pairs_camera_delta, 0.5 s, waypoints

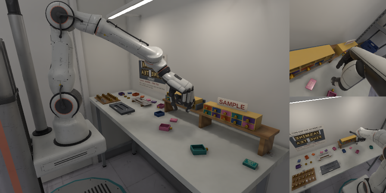R 187 58 830, 6 94 35, 90 10 -43, 22, tips 21 36 177, 21 97 178, 9 62 105, -14 57 94, -31 56 84. Base. Camera 405, -4 -96 -28

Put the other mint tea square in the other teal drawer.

position x=+83 y=+64 z=-143 rotation rx=-3.8 ry=-30.9 rz=-10.0 thumb thumb_x=+0 thumb_y=+0 thumb_z=+0 index index_x=+0 index_y=-1 index_z=+0 middle middle_x=+0 middle_y=+0 middle_z=+0 ring ring_x=+0 ring_y=+0 ring_z=+0 little little_x=+0 little_y=+0 little_z=+0 | base forward=+0 left=+0 turn_left=+0.0
